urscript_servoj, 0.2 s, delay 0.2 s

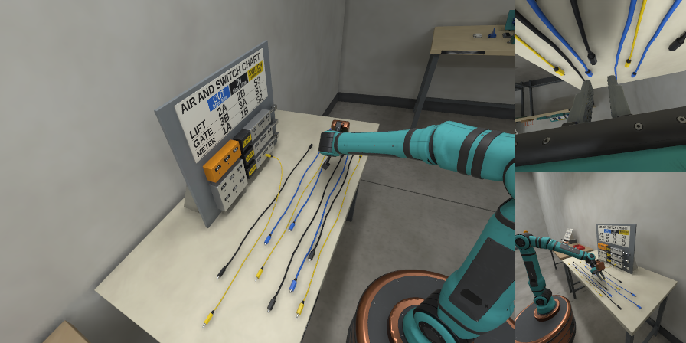R joints 40 -2 120 -58 48 93, 452 -508 76, -8 -75 -65, 99 -12 1, 22. Camera 409 413 756, 34 -68 -65, -93 -34 -13
servoj([0.6933, -0.0374, 2.0861, -1.0197, 0.8339, 1.6205])
rq_move(205)

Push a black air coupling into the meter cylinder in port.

servoj([0.7024, -0.0206, 2.0768, -1.0184, 0.8783, 1.6537])
